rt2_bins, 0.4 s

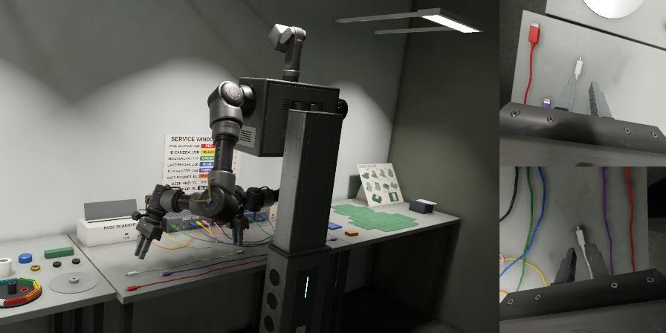R 189 69 815, 1 -18 -98, -100 -6 0, 24. L 171 501 831, -3 34 -94, 100 9 0, 24. Base. Camera -1192 1019 1436, 81 -57 -17, -56 -82 10

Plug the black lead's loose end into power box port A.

0 128 128 128 128 128 128 200 166 70 139 124 127 128 200 128 128 128
